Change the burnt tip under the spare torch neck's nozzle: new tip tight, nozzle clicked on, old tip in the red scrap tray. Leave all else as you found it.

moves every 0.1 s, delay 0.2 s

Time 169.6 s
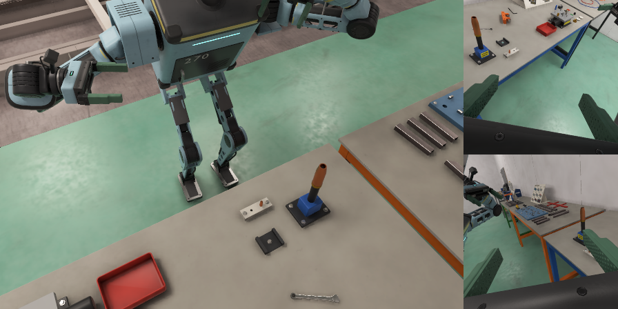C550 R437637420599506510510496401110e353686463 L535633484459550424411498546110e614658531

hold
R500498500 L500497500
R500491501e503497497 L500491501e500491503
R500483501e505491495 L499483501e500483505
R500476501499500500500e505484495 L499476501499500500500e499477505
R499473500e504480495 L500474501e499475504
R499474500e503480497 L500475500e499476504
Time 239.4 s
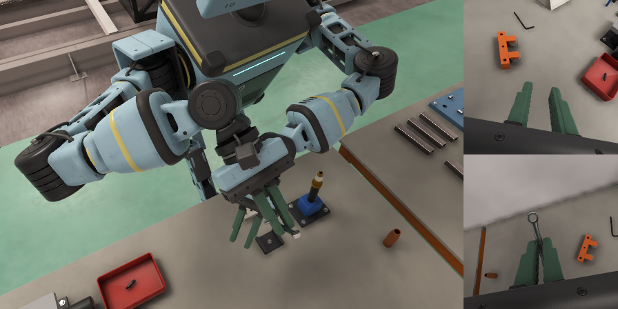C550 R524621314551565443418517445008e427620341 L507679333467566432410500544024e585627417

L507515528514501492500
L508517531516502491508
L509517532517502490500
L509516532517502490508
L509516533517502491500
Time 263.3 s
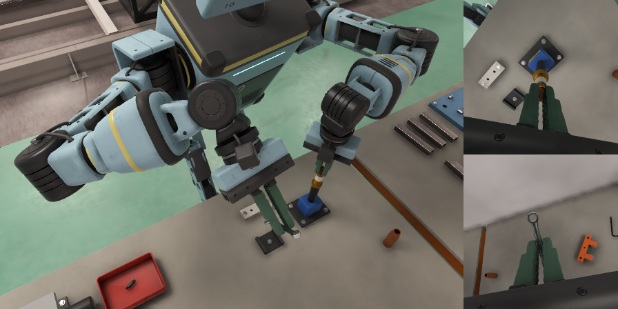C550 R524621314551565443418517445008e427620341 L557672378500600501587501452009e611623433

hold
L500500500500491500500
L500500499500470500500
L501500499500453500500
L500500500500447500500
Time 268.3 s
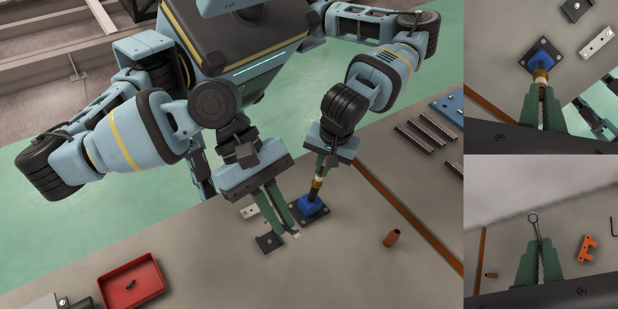C550 R524621314551565443418517445008e427620341 L557673378500600500423500564007e610614435

L500500499500555500500
L500500499500554500500
L500500499500554500500
L500500499500554500500e501504500
L500500499499554500500
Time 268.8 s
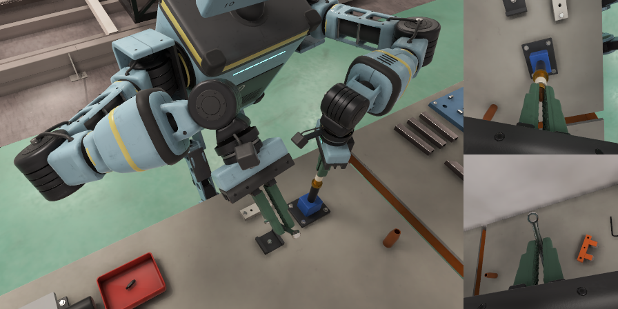C550 R524621314551565443418517445008e427620341 L557673378500600501513499599007e610618434

L500500499500555500500
L500500499500555500500
L500500499500554500500
L501500499500554500500
L501500499500554500500e501503500
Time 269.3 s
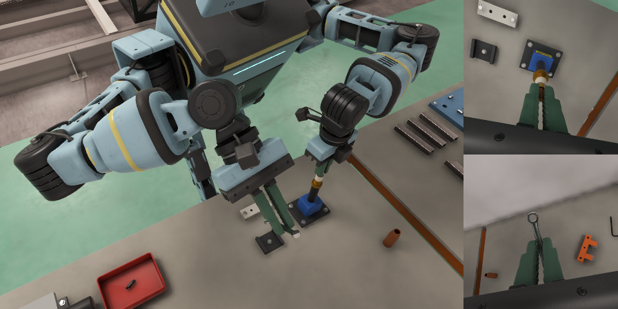C550 R524621314551565443418517445008e426620341 L557673378500600501591500541007e610621434

L501500499500554500500
L501500499499546500500
L501500499499526500500
hold
hold
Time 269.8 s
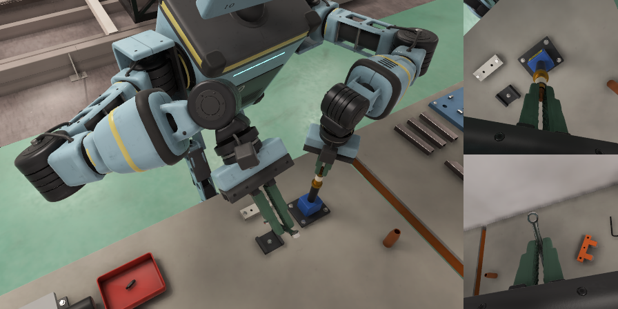C550 R524621314551565443418517445008e427620341 L557673378500600500589500454007e611624433

L501500499500500500515
L501500499500499500510
L500500500500498500500
L499500501500482500500
L499500501500461500500
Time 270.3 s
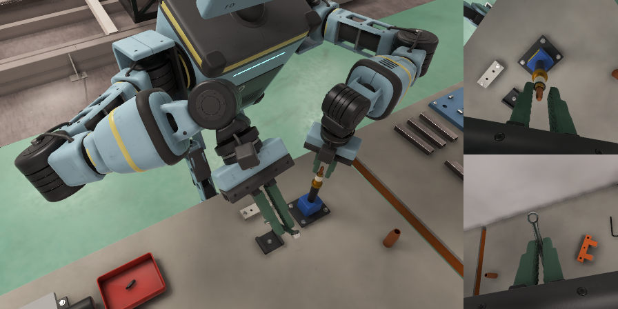C550 R524621314551565443418517445008e427620341 L557673377500600500588501452017e611624433

L500500500500449500500e499491501
L500500500500446500500
L500500500500445500500
L500501500500445500500
L500500500500446500500
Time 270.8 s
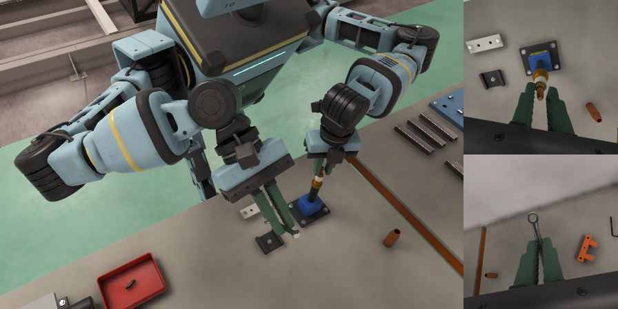C550 R524621314551565443418517445008e427620341 L557673378500600500596500527017e611621434

L500499500500446501500
L500499500500445501500
L500500500500445500500e499492501
L500501500500446500500
L499500500500446500500
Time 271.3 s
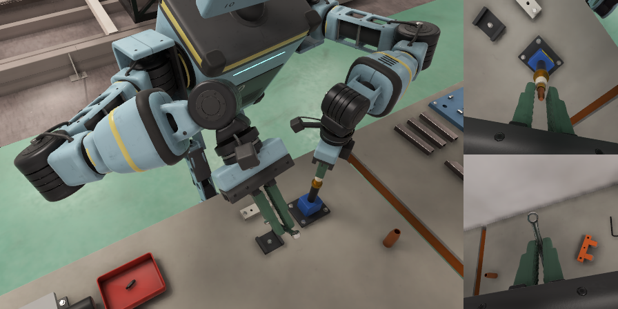C550 R524621314551565443418517445008e427620341 L557673378500600500528500596017e610618434

L500499500500446500500e498490501
L500500500500446500500
L500500500500445500500
L500500500500445500500
L500500500500446500500
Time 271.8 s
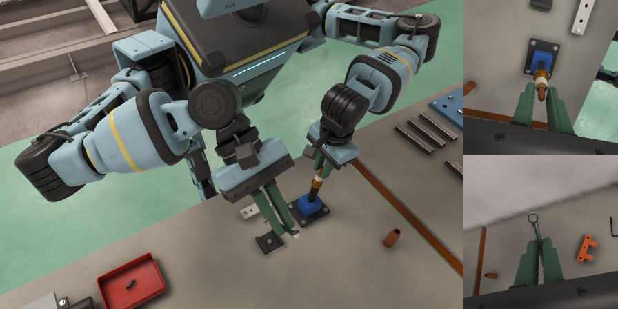C550 R524621314551565443418517445008e427620341 L557673378500600500434500575017e609614435

L500500500500446500500e498488503
L500500500500446500500
L500500500500446500500
L500500500500446500500
L500499500500445500500
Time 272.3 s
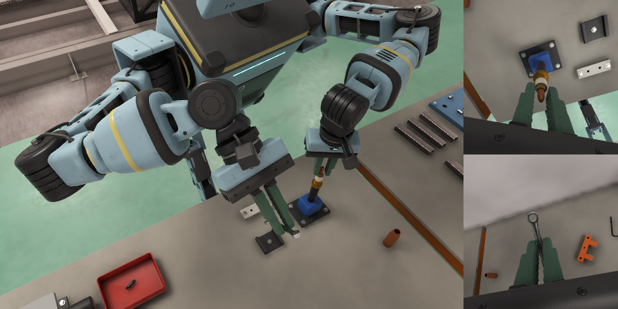C550 R524621314551565443418517445008e427620341 L557673378500600501401500484017e608609435

L500500500500445500500
L500500500500446500500e495487502
L499500500500446500500
L499500500500447500500
L500500500500464500500
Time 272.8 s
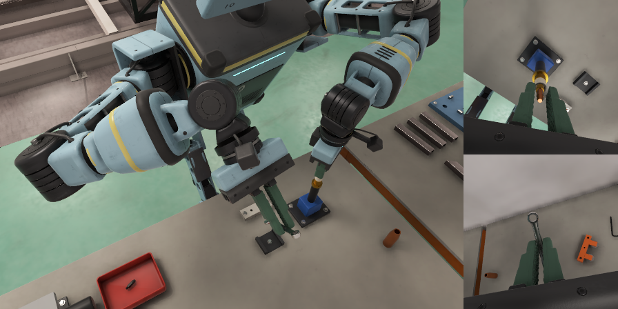C550 R524621314551565443418517445008e427620341 L557673378500600500461500408017e606602436

L500499500500485500500
hold
L500500500500500500483
hold
hold
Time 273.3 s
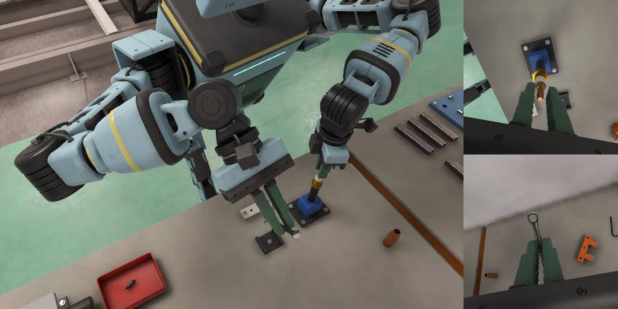C550 R524621314551565443418517445008e427620341 L557673378500600500503500400014e605601436

hold
L500500499500502500500
L500500499500518500500
L501500499500539500500
L501500499499551500500
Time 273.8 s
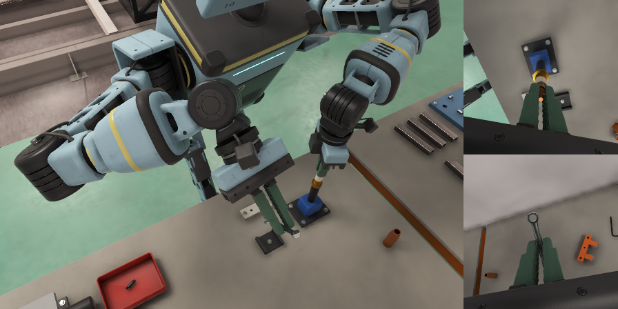C550 R524621314551565443418517445008e427620341 L557673378500600501492501400007e605601436

L501500499499554500500e505510499
L501500499500554500500
L500500499500554500500
L500500499500554500500
L500500499500555500500
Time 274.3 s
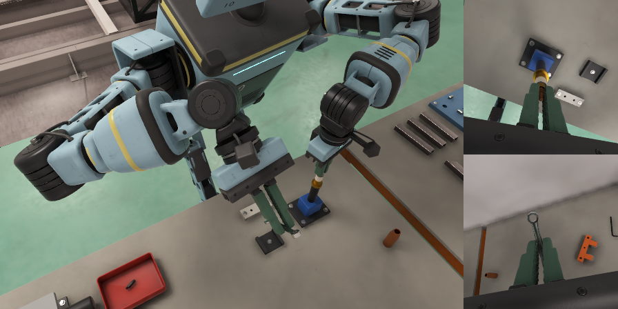C550 R524621314551565443418517445008e427620341 L557673378500600501419500441007e607606436

L500500498500555500500e502507499
L500500498500555500500
L500500498500554500500
L500500498500554501500
L500501499500554501500
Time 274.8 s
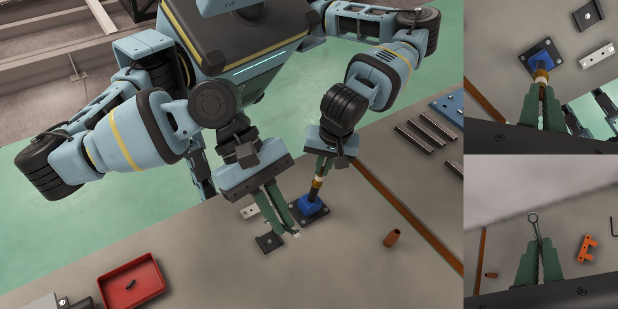C550 R524621314551565443418517445008e427620341 L557673378500600501411500545007e609612435

L500501499499555500500
L500501499499555500500e502506500
L500501499500555500500
L500501499500554500500
L500501499500554500500
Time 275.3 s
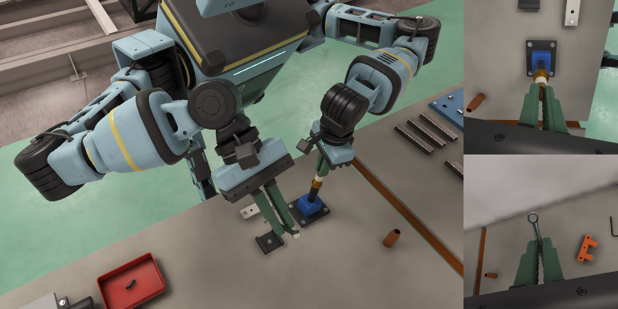C550 R524621314551565443418517445008e427620341 L557673378500600500490500599007e610616434

L500501499500554500500
L500501499500554500500
L500501499500554500500e501504500
L500501500500554500500
L500501500500553500500
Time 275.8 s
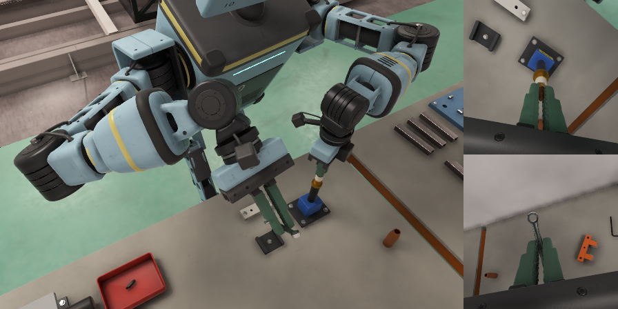C550 R524621314551565443418517445008e427620341 L557673378500600500578500563007e610620434

L500501500500553500500
L500501500500554500500
L500501500500553500500
L501501500500536500500
L501501500500515500500
